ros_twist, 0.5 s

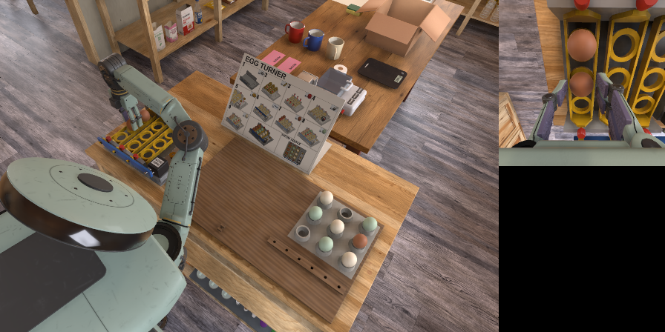R 452 544 73, 0 0 -100, 21 -98 0, 50. Base. Camera 144 -388 985, 44 41 -80, 73 -68 4

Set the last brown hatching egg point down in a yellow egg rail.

twist: {linear: {x: 0.051, y: -0.168, z: 0.090}, angular: {x: 0.00, y: -0.01, z: 0.00}}
gripper: {position: 0.057}
cmd_vel: {linear: {x: 0.000, y: 0.000}, angular: {z: 0.000}}
